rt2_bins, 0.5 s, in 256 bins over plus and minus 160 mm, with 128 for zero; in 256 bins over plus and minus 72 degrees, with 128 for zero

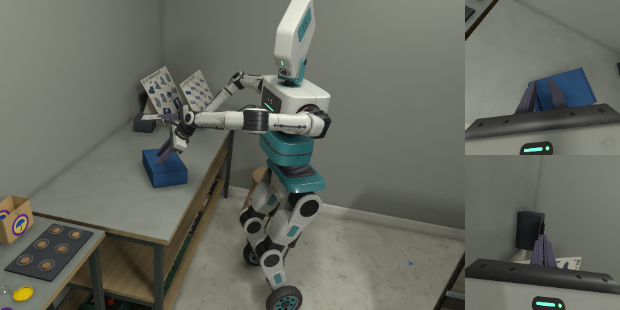R 550 -618 887, 95 -29 -10, 10 -3 99, 0. L 625 -5 944, 49 -33 -81, -7 -94 34, 32. Base. Camera 768 1314 1663, -30 -84 -46, -95 29 9

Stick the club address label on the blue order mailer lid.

0 112 159 155 126 124 130 255 130 115 133 130 120 129 255 128 128 128
